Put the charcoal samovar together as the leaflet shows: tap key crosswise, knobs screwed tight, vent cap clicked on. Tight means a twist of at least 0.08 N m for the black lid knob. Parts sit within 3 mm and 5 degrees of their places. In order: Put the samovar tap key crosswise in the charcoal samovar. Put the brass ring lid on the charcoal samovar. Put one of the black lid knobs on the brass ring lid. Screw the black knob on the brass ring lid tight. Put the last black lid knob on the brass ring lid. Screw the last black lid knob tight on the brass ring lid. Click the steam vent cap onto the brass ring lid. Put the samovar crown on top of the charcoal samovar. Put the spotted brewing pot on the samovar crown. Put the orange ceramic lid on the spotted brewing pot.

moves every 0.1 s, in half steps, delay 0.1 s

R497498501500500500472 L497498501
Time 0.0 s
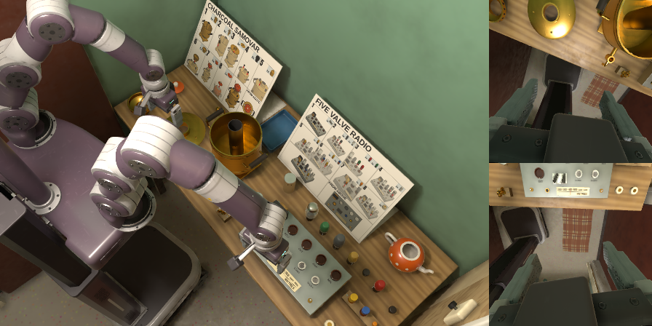C563 R508774329501600500578499438094e457672347 L436791441499600500578501438094e394679430

R491512511500504500500 L488506514500502500500
R483532529500510500500 L475520536500506500500
R475554548500516500500 L458532561500510500500
R468570563500520500500 L448540578501514498500
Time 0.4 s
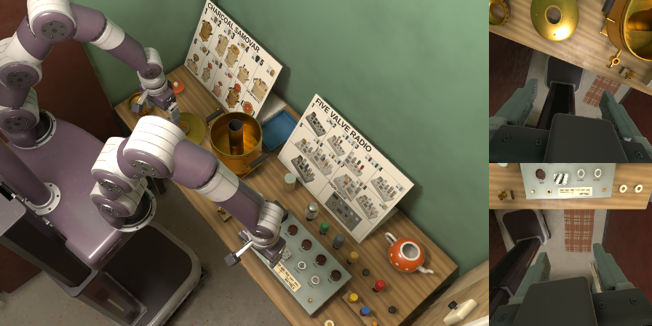C563 R506780334500600500574500433066e459673348 L431795448499600500576500435094e394680435

R464578570500522500500 L441546586501516498500
R464582570500522500500 L440548588501516498500
R464582570501522498500 L441546586502516501500
R464582570501522498500 L443542583502514501500
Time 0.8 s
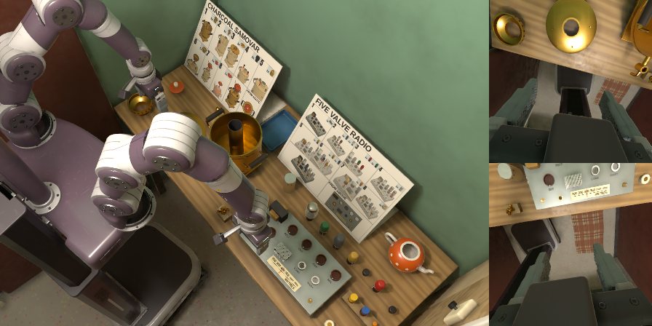C563 R499798349500600499562499422066e467679353 L420804466500600499568499426094e393685448

R465580568501524498500 L451536569503512499500
R464582570501524498500 L463526552503510499500
R463582569501522498500 L478514531
R465580568503522499500e555566560 L489504512e496504507
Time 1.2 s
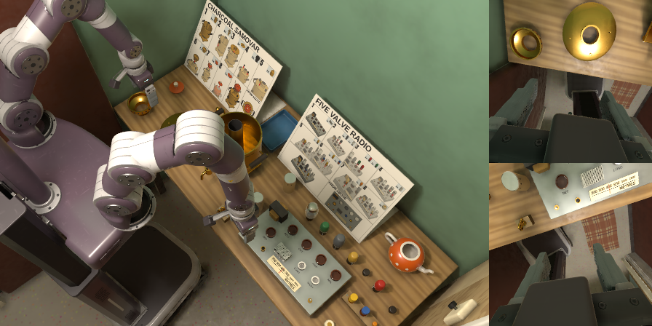C563 R493816363500600499548499412066e478690362 L412810477500600499562499422094e391689457

R465582568500524500500e555572569 L495500501e500502500
R465584565500524500500e545580577 Le500502500
R465582568501522498500
R465580568501522498500
